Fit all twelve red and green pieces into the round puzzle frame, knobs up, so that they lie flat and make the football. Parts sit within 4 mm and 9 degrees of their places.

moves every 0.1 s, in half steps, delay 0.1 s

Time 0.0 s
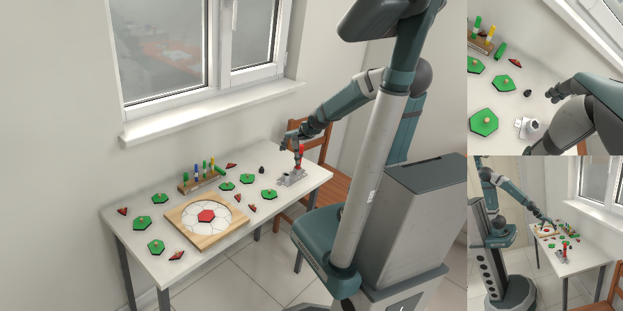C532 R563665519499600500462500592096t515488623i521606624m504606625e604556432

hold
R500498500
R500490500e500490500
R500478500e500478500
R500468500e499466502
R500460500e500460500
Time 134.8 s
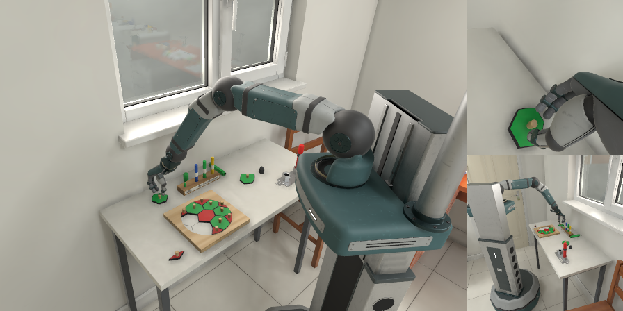C532 R433705507506600496419507558027t515526625i524568625m507567625e501582463

R501512501490522510500
R501518501490520507500t500505500i500496500m500496500
R501518501493512504500t500503500i500496500m500496500
R500514500497506503500t500503500i500496500m500496500
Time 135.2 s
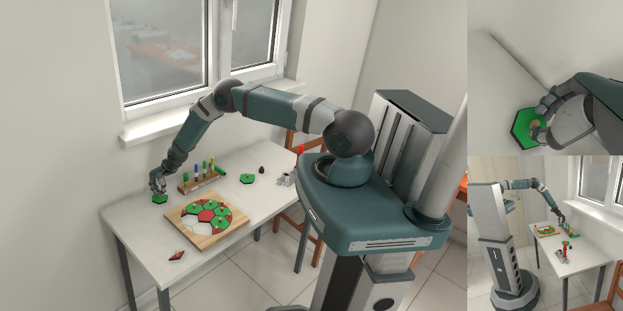C532 R433707507501600490425507566018t515531624i524564625m507564625e501584463

R500510500t500504500i500496500m500496500
Rt500504500i500495500m500496500
Rt500504500i500495500m500496500
Rt500504500i500495500m500496500
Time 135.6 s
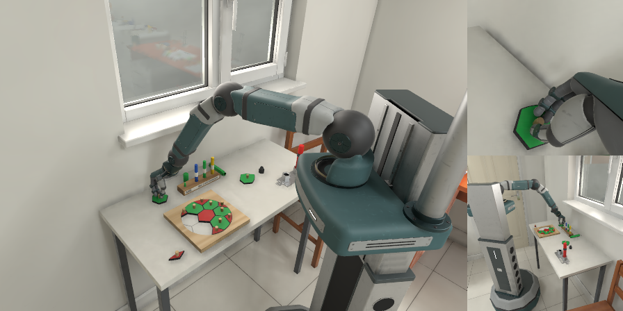C532 R433709507499599489427507568010t515534624i524559625m507559625e501586464

Rt500504500i500495500m500495500
Rt500501500i499498500m500499500
R501498499t500504498i499499499m500499499
R501484499
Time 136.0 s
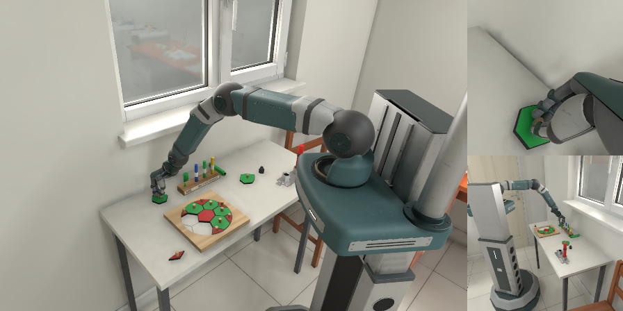C532 R433709507499599489427507568005t515536625i525555626m507556626e501586464

R506466494
R526450475501496499500
R551444452504492499500
R574450430504490499500
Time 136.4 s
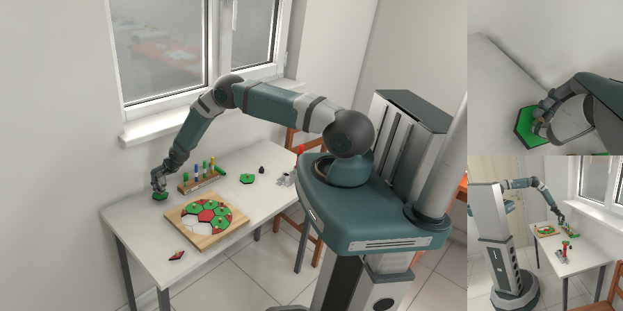C532 R435703505500599490426507567005t515537624i524556625m507557625e501578463

R591464413506488497500
R596478404506486497500
R596490404506486497500
R587508414506486497500
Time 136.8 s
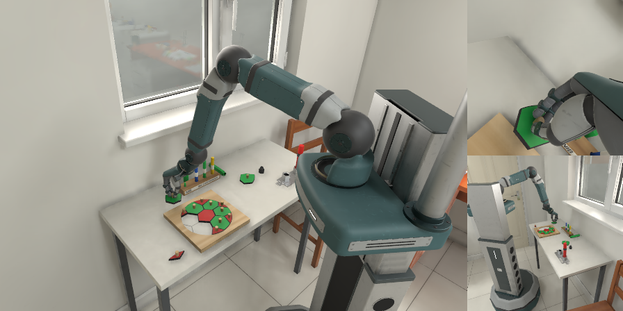C532 R450695491500600494422504562005t515537624i524556625m507557625e503559459

R572524428503488497500
R543538458
R516540482
R501526496
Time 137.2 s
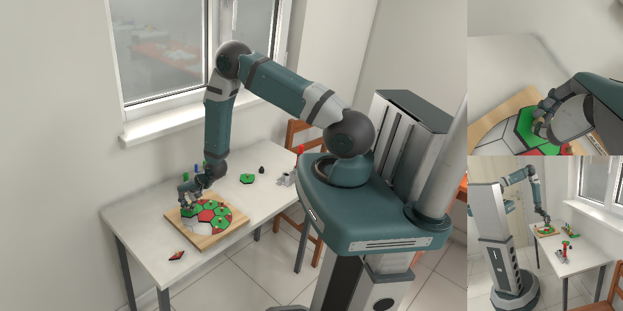C532 R468699474502600497417503555005t515537624i524556625m507557625e502558457

R500508500500498500500
R500500500
R500500500
R500500500500500500500
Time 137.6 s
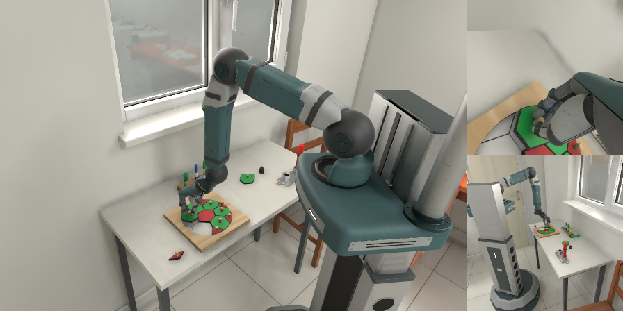C532 R468702474502600497416503554005t515537624i524556625m507557625e501561457

R500502500504500504500t500502500m499497499
R501504499506498509500
R501508499504498507500
R501510499
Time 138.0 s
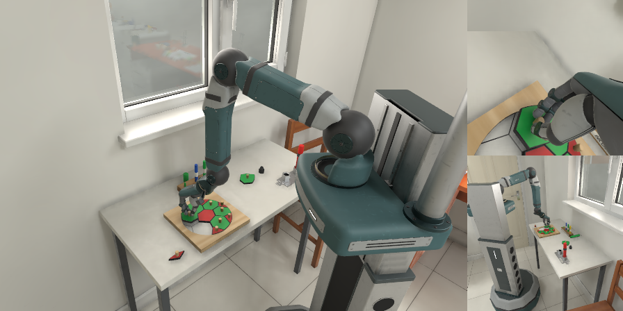C532 R468703474500600500416500554005t515536624i524556625m506556625e501562457

R500512500501500501500
R500512500
R501508501
R504504501
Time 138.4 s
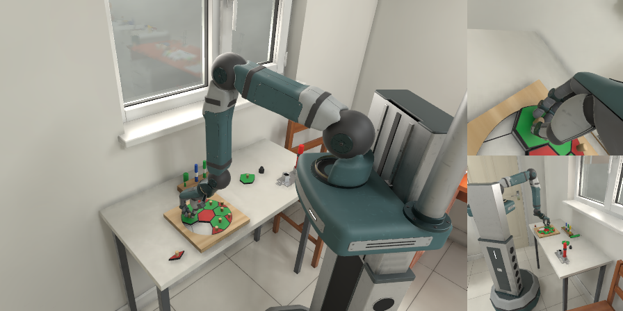C532 R468705474498600501416498554005t515536624i524556625m506556625e500565458

R501504501
R500504500
R500504500
R499504501
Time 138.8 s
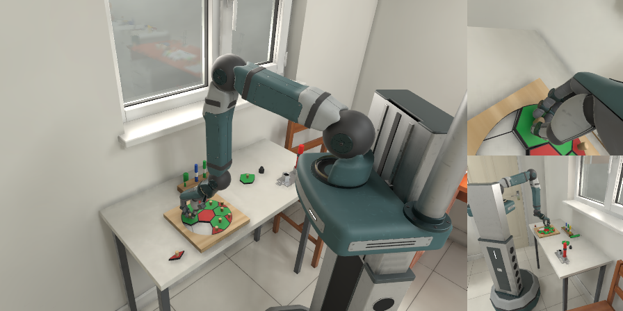C532 R468706474498600501416498554005t515536624i524556625m506556625e500566458

R499504501
Rt500504499m501500500
hold
hold
R497494500494496489500
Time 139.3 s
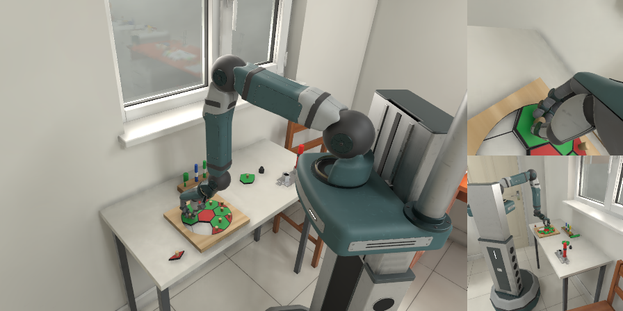C532 R468706474498600501416498554005t515536624i524556625m506556625e500566458

R493486499489494477500
R494488500492496483500
R497498500
R500506500
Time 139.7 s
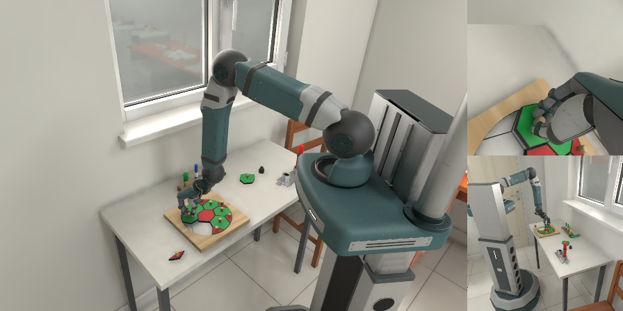C532 R468705474508600496415509551005t515536624i524556625m507557625e501562457

R500508500
R501508501
R504504501
R501504501
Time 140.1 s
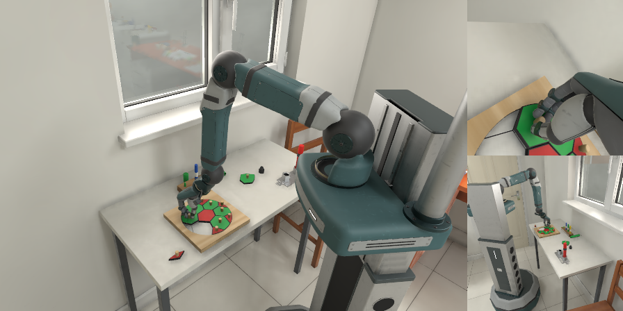C532 R468706474509600496415510551005t515536624i524556625m507557625e501564457

R499506501
hold
R500504500
hold
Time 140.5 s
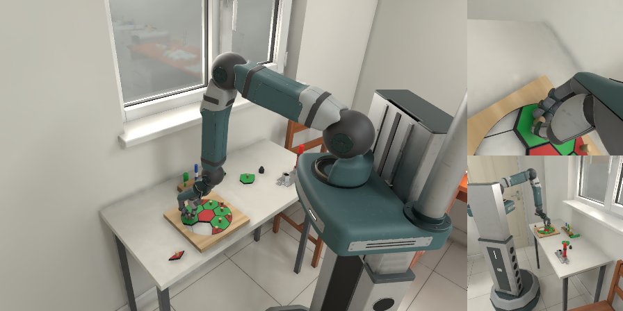C532 R468707474509600496415509552005t515536624i524556625m507557625e500565458

hold
hold
R499498501t500502500i500499500
Rt500501500i500500501m500499500
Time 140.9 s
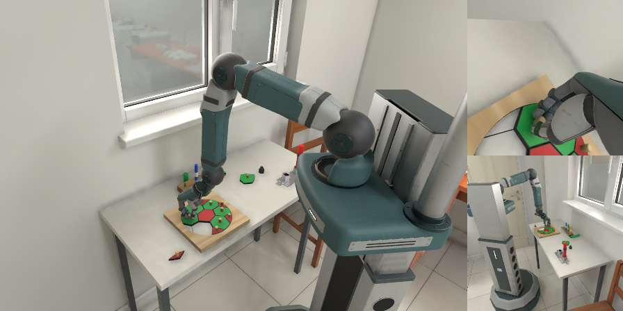C532 R468707474509600496415509552005t515536624i524556625m507557625e500565458

Rt500498500i500502500m500502500
Rt500496500i500505500m500505500
R500496500t500490499i501512500m500511500
R501488499i500510500
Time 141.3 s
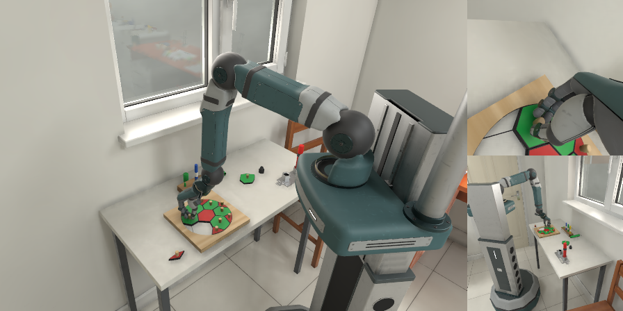C532 R468707474509600496415509552011t515533625i524559625m507560625e500565458

R500468494499498499500t500494500i500506500
R499450484499496499500t500498500
R492438449497488497500
R486442412496480493500
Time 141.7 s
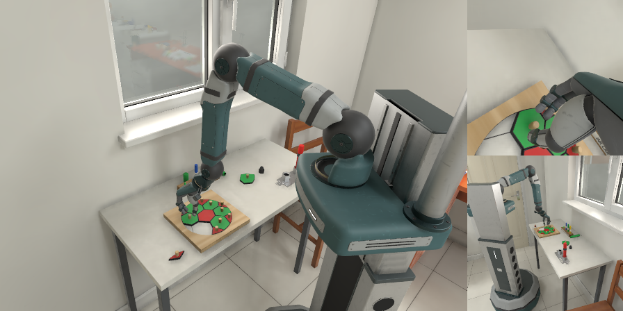C532 R468699472510599496414510550027t515526624i524567625m507568625e502559456

R481474381494474491500
R479510366494470491500
R478538370494470491500
R481548387496474493500
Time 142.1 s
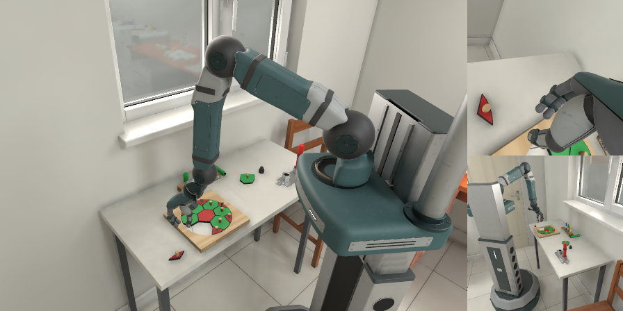C532 R464696447516599495407517532027t515526624i524567626m507568625e498551442

R486546418497482494500
R493536450497490497500
R497520477499496499500
R499506490
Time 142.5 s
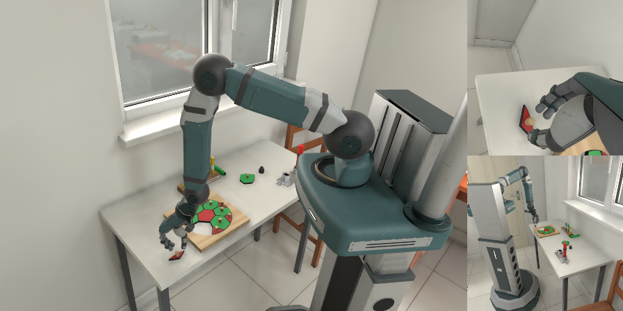C532 R462704433520598496404521520027t515526624i524567626m507568625e491559431

hold
hold
R499506499t500505500i500494500m500495500
R500514500
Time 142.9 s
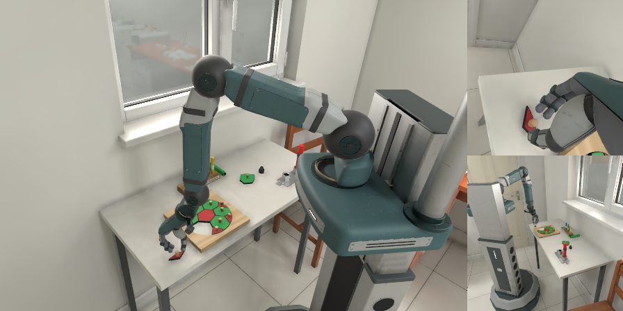C532 R462705433520598496404521520027t515526624i524567626m507568625e491560430

R500518500t500505500i500494500m500495500
R500518500t500504500i500494500m500495500
R500514500t500504500i500494500m500495500
R500510500t500504500i500494500m500495500
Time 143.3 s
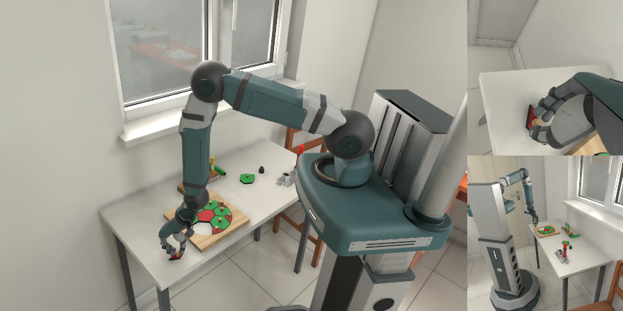C532 R462708432521598496404521520014t515532624i524559626m507561625e490563430

Rt500504500i499494500m500494500
R500502500t500504500i499494500m500494500
Rt500501499i499498499m500499499
Rt500504499i499498499m499499499
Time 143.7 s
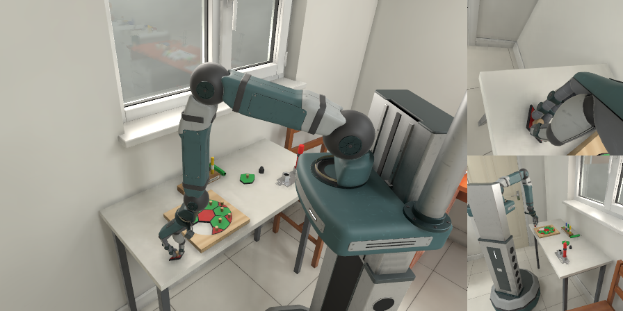C532 R462709432520598496404521520006t515534625i524554626m507556626e490564430

hold
R500498500t501507499i500497499m500497499
R499492499503492497500
R499484496506482494500
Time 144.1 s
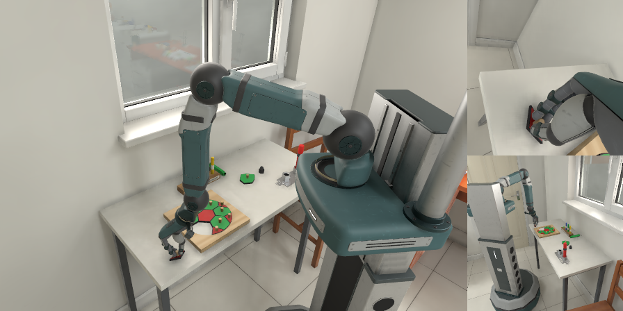C532 R462709432521598496404521520004t515535624i524553626m506557626e490564430

R499480493513460487500
R499482487520438483500
R499488484524418476500
R499492482524406473500
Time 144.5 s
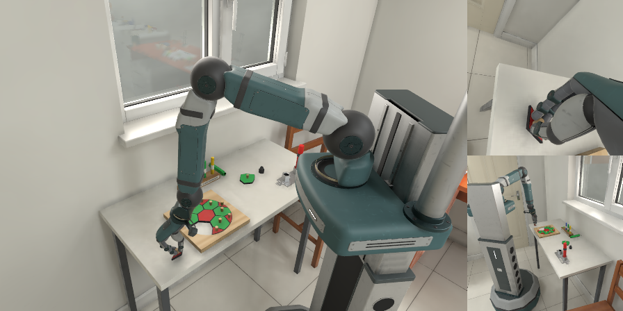C532 R462705431528595516405530489004t515536625i524553626m507557626e490560428

R501496482523400475500
R503500483520400475500
R507504484517398475500
R507506487513400476500
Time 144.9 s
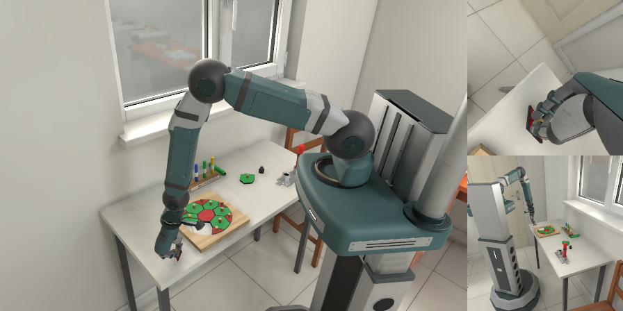C532 R462705429521584549441551438004t515536625i524553626m507557626e490560422

R506506489509406477500
R507506490506414480500
R506508494501432484500
R504510499500452489500
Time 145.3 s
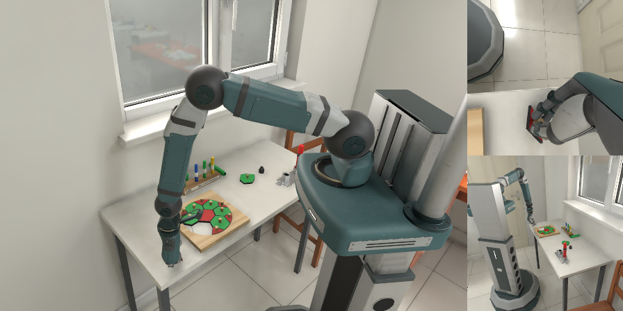C532 R463706427496580560499560420004t515536625i524553626m507557626e488562418

R501512501500476494500
R500512503
R500510506
R500508506500502500500
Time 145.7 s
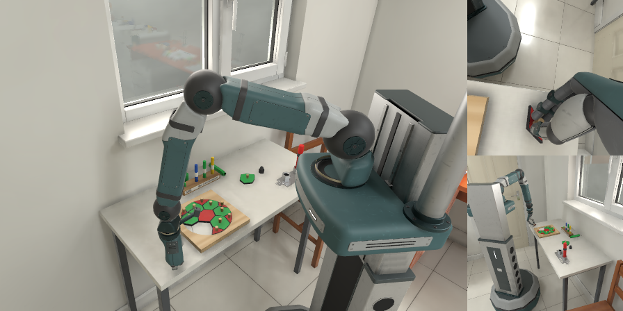C532 R463708428490580559514560421004t515536625i524553626m507557626e488565417

R499504504
hold
Rt499505498i500499500m499496498
hold
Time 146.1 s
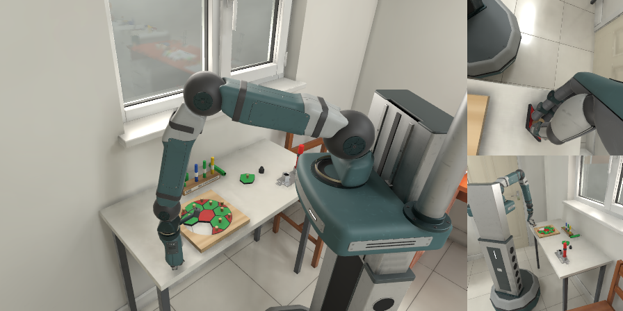C532 R463709428490580559513560421004t515536625i524552625m507557626e488566418

Rt500504499m499497499
R500500503t500501500i499500500m500499500
Rt501499500i500501499m501501500
R499500504500502500500t501497500i500504500m501503500
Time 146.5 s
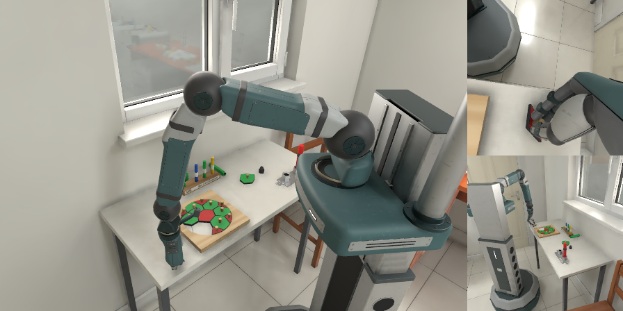C532 R463709429490580559513560421005t515535625i524552626m506557626e488566418

R500498506t501495500i500505500m501506500
R500494508500502500500t500488500i500515500m500512499
R500490508500504500500t500493500m500509500
R497484506501514504500i500509500m499505500
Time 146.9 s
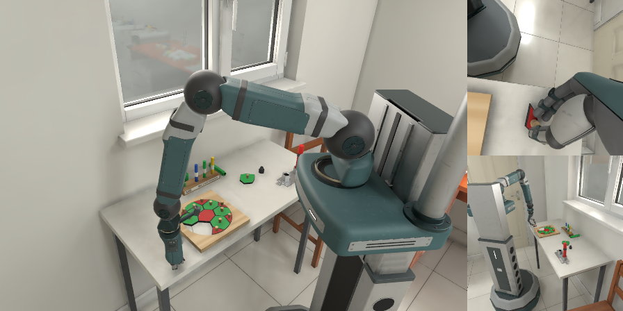C532 R463708430491580560512560421021t515528625i524561625m507565625e488565419

R496480501500530508500
R496480501500554517500
R496484501496574524500
R496488504491588528500
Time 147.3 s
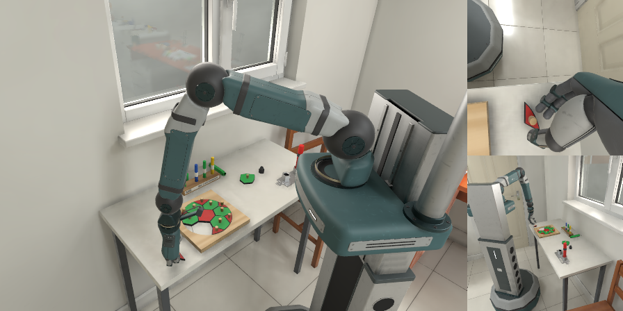C532 R462704431502580560483560421027t515526625i524567625m506568626e489561420

R494492506487596530500
R496494507482598532500
R497496508477598534500
R500500511474596534500
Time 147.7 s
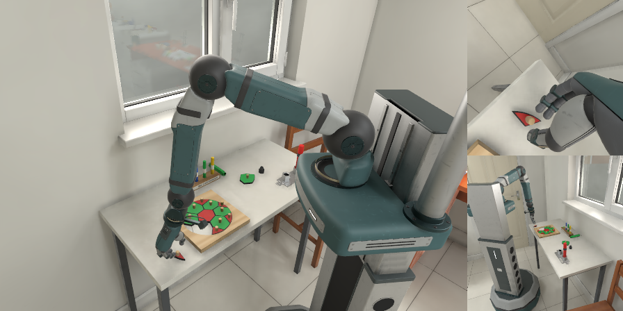C532 R462703431520588543425542449027t515526625i524567625m506568626e490558423

R500502511469594534500
R503504511469584534500
R504506510470570530500
R504508507477550520500
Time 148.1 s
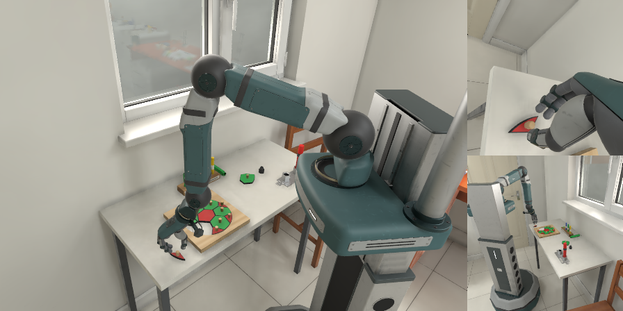C532 R462704432514598510401514502027t515526625i524567625m506568626e491559428

R501508504484530513500
R501504501493514507500
hold
hold
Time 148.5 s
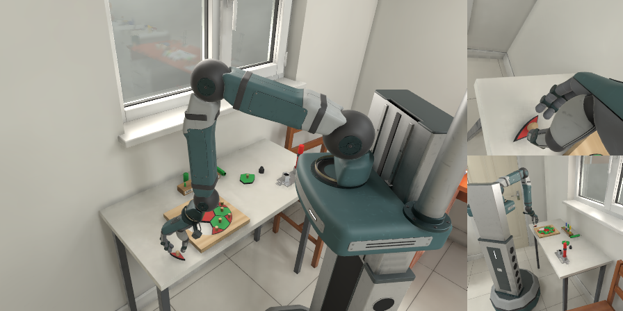C532 R462705432507600498402507521027t515526625i524567625m506568626e490562430

hold
R501506501504492499500t500506500i500495500m500494500
R504512501510486499500
R503518500508486500500t500506500i500494500m500494500
R501518499506492500500t500505500i500494500m500494500
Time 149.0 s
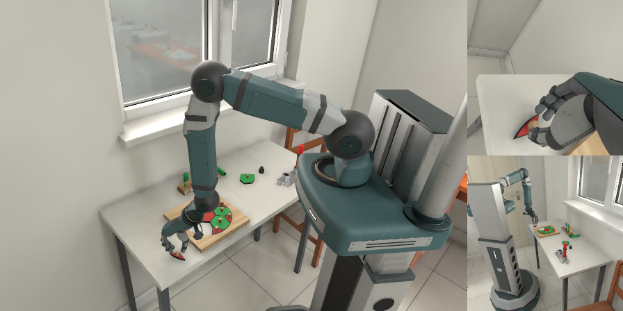C532 R462706433508600502402507516020t515529625i524564626m506564626e490563430

R503516500t500505500i500494500m500494500
R500510500t500505500i500494500m500494500
Rt499505500i500494500m500494500
Ri500494500m500494500
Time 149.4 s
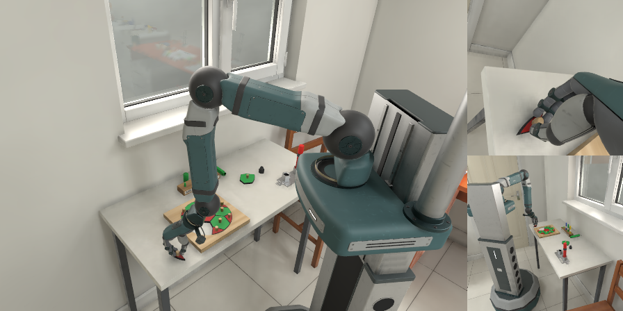C532 R463709433507600505401507512007t516535625i524557626m506557626e489567430

Rt500503499i499498499m500498499
Rt501505498
Rm500499498
R500498503
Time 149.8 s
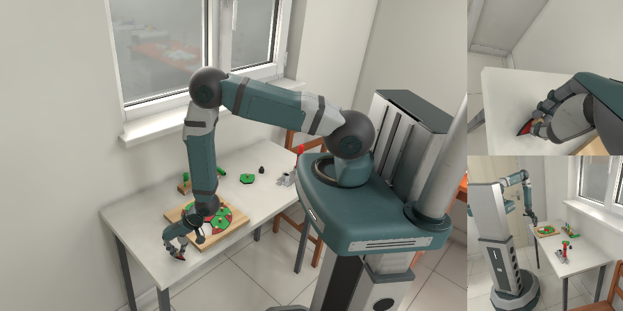C532 R463709433507600504401507512005t515535625i524555626m506555626e489567430

R503484508500502500500i499498499
R506470523500506500500
R511462559499518501500
R520464593497530503500
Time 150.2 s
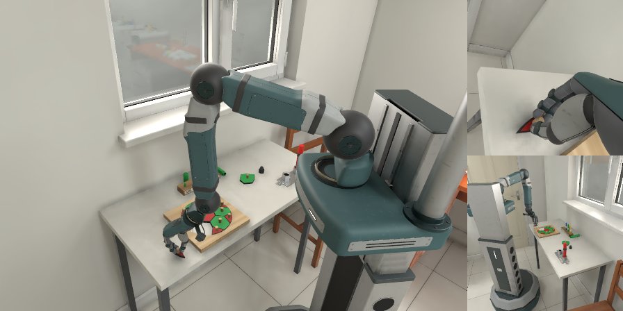C532 R463706435507600504401507514005t516536624i524556626m506556626e490564432

R524474615497538506500
R525490616497536506500
R520506588499526504500
R513514555499516501500
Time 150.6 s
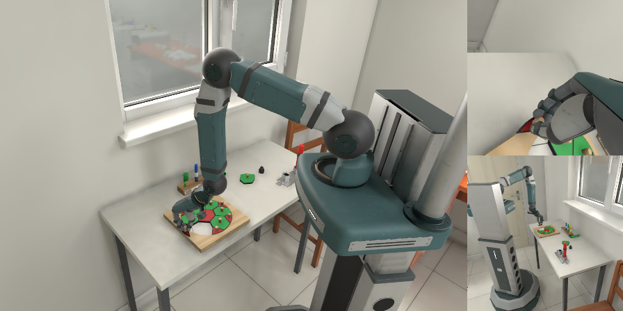C532 R467701456505600501407504538005t516536624i524556626m506556626e496559446

R507510527500508500500
hold
R503500503
hold
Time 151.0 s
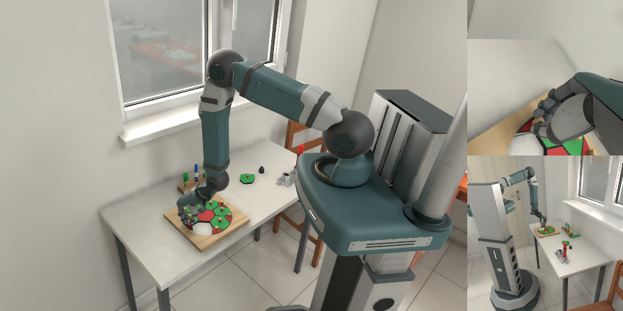C532 R469703463504600500411504545005t516536624i524556626m506556626e498561451

hold
hold
R499502499507488496500
R497504497511480494500
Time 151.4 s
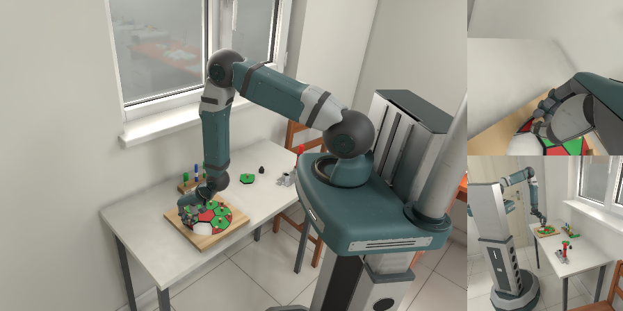C532 R469703463504600500410504544005t516536624i524556626m506556626e498561452

R499508496509484494500t499503499
R500510497
R500508500
R500508500
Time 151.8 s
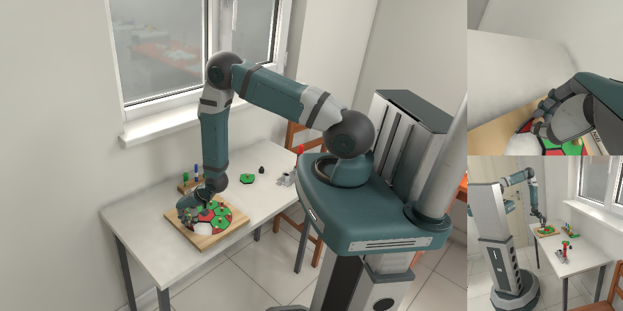C532 R469705463507600506407505535005t515536624i524556625m506556626e497562451

R497508500
R497506500499502501500
R497506503
R499506501499502501500
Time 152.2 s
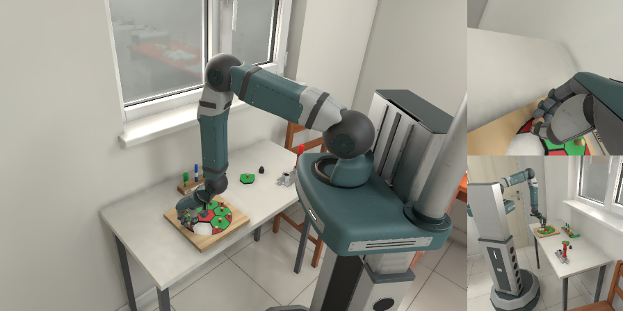C532 R468706463507600505407504536005t515536624i524556625m506556626e497564451

hold
R500500500
hold
hold
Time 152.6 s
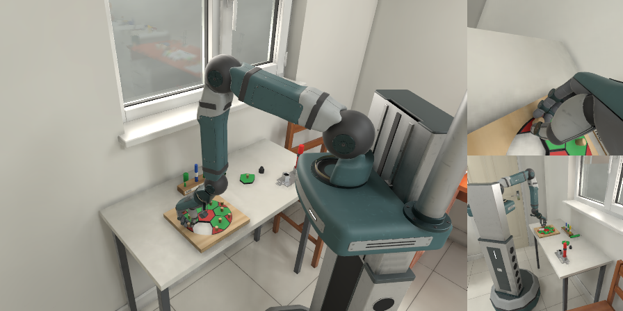C532 R468707463506600505407504537005t515536624i524556625m506555625e497565451

Rt500502500i500499500m500499500
R500498500t500501500i500500501m500499500
Rt500498500i500502500m500502500
Rt500496500i500504500m500504500
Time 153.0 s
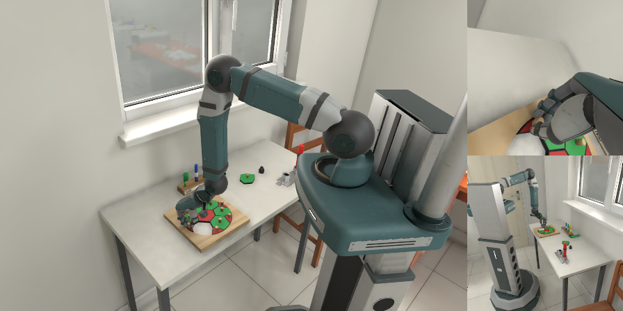C532 R468706463506600505407504537006t515535625i524557626m506556626e497565451

R500498500t500489499i500510499m500513499
R501490501i500510500
R503470506500502500500t500494500m500508500
R510450516499506499500t500499500i500503500m500502500
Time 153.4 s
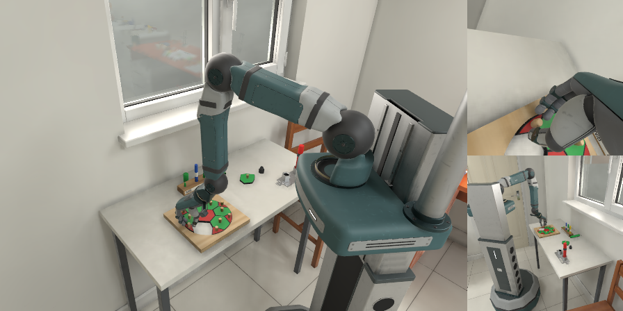C532 R468705463507600505407504537025t515526624i524566626m506567625e497564451

R528438545497516497500
R549438578497526497500
R566452603494534497500
R576470616493538496500
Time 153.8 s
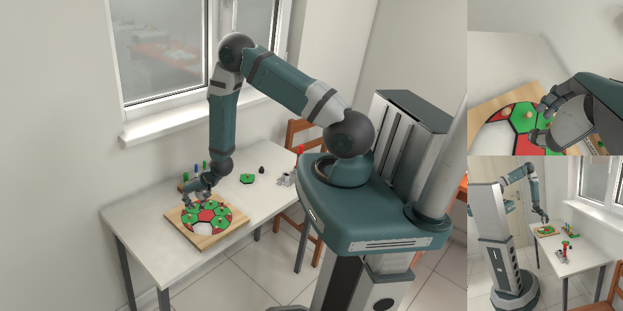C532 R476693474508600502413506549026t515526624i524567625m506568625e504552456

R580486620493540496500
R582496625494540497500
R583506626494538497500
R584512625493536496500
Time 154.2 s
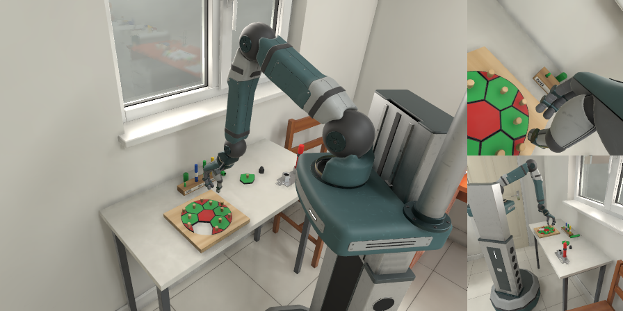C532 R491690498510599494431511572026t515526624i524567625m506568625e518548469

R584518625494536497500
R584524625494534497500
R586530623493534499500
R583534620493532499500
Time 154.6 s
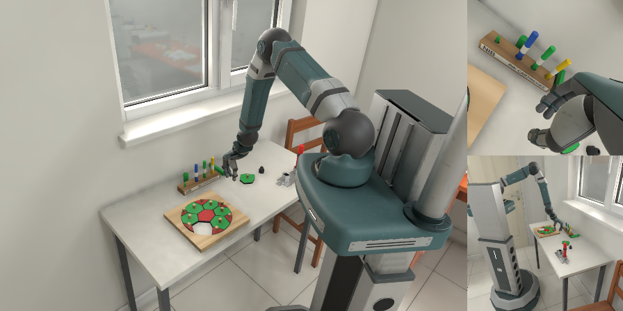C532 R508694523510599486452517586026t515526624i524567625m506568625e532553482

R577538609496526499500
R566542595497522500500
R546538567497516500500
R530532538
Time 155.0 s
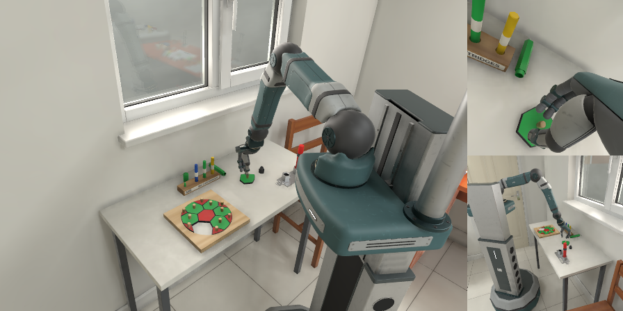C532 R522702544507598480469521593026t515526624i524567625m506568625e543564491

R514518517500502500500
hold
hold
hold
R501506499t500505500i500495500m500496500
